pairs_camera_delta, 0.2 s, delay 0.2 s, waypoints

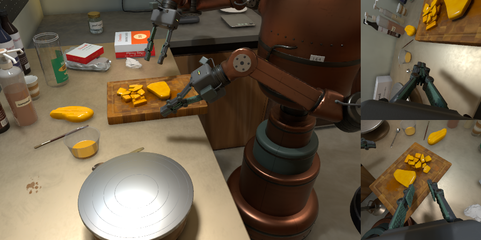R -99 -242 1148, -29 95 9, -90 -30 31, 44. L -42 -31 911, -80 48 35, 59 57 57, 0. Camera 1526, 0 -80 -60

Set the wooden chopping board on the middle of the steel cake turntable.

R: position x=-15 y=-16 z=+38 rotation rx=-2.6 ry=-18.2 rz=-6.9 | L: position x=-5 y=-12 z=+41 rotation rx=+0.0 ry=-0.1 rz=-0.1 grip=+1
